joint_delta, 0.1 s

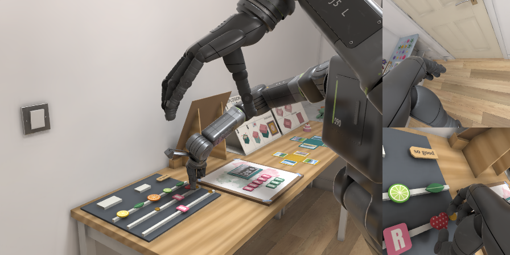R joints 53 58 -83 93 39 -91 131, 413 -437 34, 0 0 -100, 5 -100 0, 14, tips 17 25 107, 17 66 108, 6 43 64, -10 41 58, -21 40 52. L joints 94 59 -49 112 79 -107 46, 420 284 494, 0 0 -100, -100 0 0, 96, tips 15 12 123, 21 -106 124, 4 -106 125, -13 -107 122, -28 -104 102. Torso joints 385. Base. Camera 473 798 609, -4 -96 -27, -100 4 0

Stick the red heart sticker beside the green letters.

R491586477599502509532486t500504498i501493497m500501499r499501499l500501499 L501500500501500499501500 B500500500
